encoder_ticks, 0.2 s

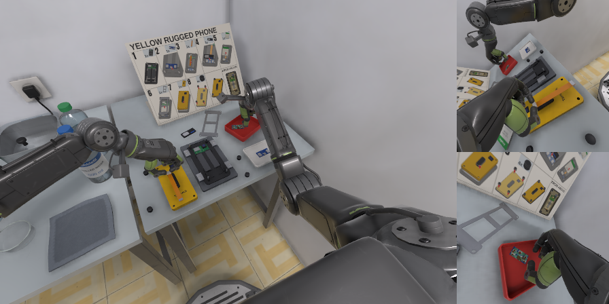R joints 39 13 -1 81 3 -84 15, 617 -319 31, -1 0 -100, 95 -31 -1, 9, tips 18 30 106, 18 65 108, 6 43 74, -10 41 66, -21 39 59. L joints 73 27 -81 89 92 -57 -29, 480 -3 47, 0 0 -100, -11 99 0, 2, tips 18 -34 106, 19 -57 108, 7 -45 64, -10 -42 56, -22 -42 51. Torso joints 361. Base. Head -23 49. Camera 95 -31 536, 60 -26 -76, -39 -92 0
2487,2201,2032,2973,2079,1088,2215,9,18,30,106,18,65,108,6,43,74,-10,41,66,-21,39,59,2875,2359,1128,3056,3091,1399,1720,2,18,-34,106,19,-57,108,7,-45,64,-10,-42,56,-22,-42,51,361,0,0,2048,1785,2605

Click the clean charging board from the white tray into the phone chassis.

2477,2207,2038,3005,2094,1061,2203,5,18,34,105,18,61,106,6,43,73,-10,41,65,-21,39,58,2875,2359,1128,3057,3091,1399,1721,0,18,-38,105,20,-53,106,7,-45,63,-10,-42,56,-21,-41,51,361,0,0,2048,1786,2605
